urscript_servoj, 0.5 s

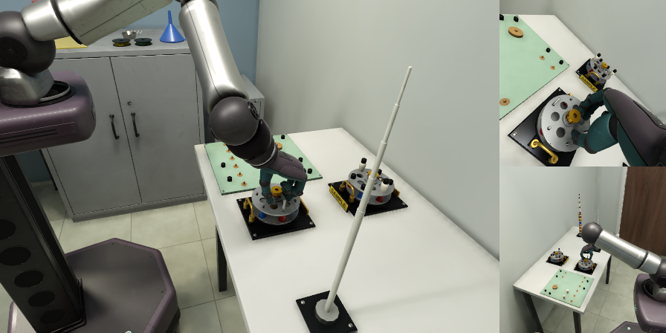R joints 13 69 -59 95 110 68 -113, 460 -363 65, 0 0 -100, 100 -5 0, 28, tips 15 26 124, 25 71 126, 6 68 125, -10 40 66, -21 39 60. Torso joints 663. Base. Camera 150 -760 486, 42 71 -57, 87 -48 4
servoj([0.2316, 1.2111, -1.0235, 1.6613, 1.9135, 1.1848, -1.9642])
rq_move(180)
set_thumb([0.015, 0.026, 0.124])
set_index([0.025, 0.071, 0.126])
set_middle([0.006, 0.068, 0.125])
set_ring([-0.010, 0.040, 0.066])
set_little([-0.021, 0.039, 0.060])
set_torso([0.663])
set_base([0.000, 0.000, 0.0000])

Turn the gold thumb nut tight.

servoj([0.1196, 1.1688, -1.0157, 1.7819, 1.9495, 1.1427, -1.9901])
rq_move(188)
set_thumb([0.016, 0.026, 0.125])
set_index([0.023, 0.067, 0.125])
set_middle([0.006, 0.066, 0.125])
set_ring([-0.010, 0.040, 0.065])
set_base([0.000, 0.000, -0.0011])
